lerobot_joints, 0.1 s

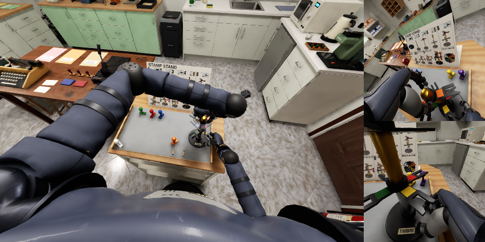R joints -14 12 -18 106 5 -36 54, 444 -93 29, 22 58 -78, 94 -34 1, 21, tips 18 22 124, 16 72 125, 6 44 73, -10 41 65, -21 40 59. L joints 83 -2 -98 96 59 -111 140, 457 -50 241, 0 -1 -100, -72 -70 1, 40, tips 15 -19 124, 23 -74 125, 7 -75 125, -10 -40 66, -21 -39 60. Torso joints 878. Base. Head 8 57. Camera 118 9 716, 54 8 -84, 14 -99 0
{"right_j1.pos": -14.2, "right_j2.pos": 12.0, "right_j3.pos": -18.2, "right_j4.pos": 105.6, "right_j5.pos": 4.9, "right_j6.pos": -36.4, "right_j7.pos": 54.5, "right_grip.pos": 22, "right_thumb_x.pos": 17.7, "right_thumb_y.pos": 21.8, "right_thumb_z.pos": 124.3, "right_index_x.pos": 15.9, "right_index_y.pos": 72.4, "right_index_z.pos": 125.4, "right_middle_x.pos": 6.1, "right_middle_y.pos": 43.7, "right_middle_z.pos": 72.5, "right_ring_x.pos": -9.9, "right_ring_y.pos": 40.6, "right_ring_z.pos": 65.0, "right_little_x.pos": -21.0, "right_little_y.pos": 39.6, "right_little_z.pos": 58.7, "left_j1.pos": 83.4, "left_j2.pos": -1.6, "left_j3.pos": -98.3, "left_j4.pos": 95.6, "left_j5.pos": 59.3, "left_j6.pos": -111.3, "left_j7.pos": 139.5, "left_grip.pos": 42, "left_thumb_x.pos": 15.2, "left_thumb_y.pos": -19.1, "left_thumb_z.pos": 124.4, "left_index_x.pos": 23.4, "left_index_y.pos": -74.5, "left_index_z.pos": 125.2, "left_middle_x.pos": 6.7, "left_middle_y.pos": -74.5, "left_middle_z.pos": 125.4, "left_ring_x.pos": -9.7, "left_ring_y.pos": -40.2, "left_ring_z.pos": 65.8, "left_little_x.pos": -21.3, "left_little_y.pos": -38.9, "left_little_z.pos": 59.5, "t1.pos": 878.4, "forward.pos": 0.0, "left.pos": 0.0, "turn_left.pos": 0.0, "pan.pos": 8.0, "tilt.pos": 57.2}

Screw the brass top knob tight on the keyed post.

{"right_j1.pos": -14.1, "right_j2.pos": 12.0, "right_j3.pos": -18.3, "right_j4.pos": 104.6, "right_j5.pos": 4.9, "right_j6.pos": -36.5, "right_j7.pos": 54.4, "right_grip.pos": 25, "right_thumb_x.pos": 15.2, "right_thumb_y.pos": 19.9, "right_thumb_z.pos": 124.3, "right_index_x.pos": 14.9, "right_index_y.pos": 73.7, "right_index_z.pos": 125.2, "right_middle_x.pos": 6.1, "right_middle_y.pos": 43.7, "right_middle_z.pos": 72.7, "right_ring_x.pos": -10.0, "right_ring_y.pos": 40.6, "right_ring_z.pos": 64.3, "right_little_x.pos": -21.0, "right_little_y.pos": 39.7, "right_little_z.pos": 58.3, "left_j1.pos": 84.5, "left_j2.pos": -6.7, "left_j3.pos": -98.8, "left_j4.pos": 84.2, "left_j5.pos": 71.5, "left_j6.pos": -115.5, "left_j7.pos": 156.2, "left_grip.pos": 34, "left_thumb_x.pos": 15.2, "left_thumb_y.pos": -24.1, "left_thumb_z.pos": 124.3, "left_index_x.pos": 23.4, "left_index_y.pos": -69.5, "left_index_z.pos": 125.2, "left_middle_x.pos": 6.7, "left_middle_y.pos": -69.5, "left_middle_z.pos": 125.4, "left_ring_x.pos": -9.7, "left_ring_y.pos": -40.2, "left_ring_z.pos": 65.9, "left_little_x.pos": -20.7, "left_little_y.pos": -38.7, "left_little_z.pos": 58.9, "t1.pos": 878.6, "forward.pos": 0.0, "left.pos": 0.0, "turn_left.pos": 0.0, "pan.pos": 8.0, "tilt.pos": 57.2}
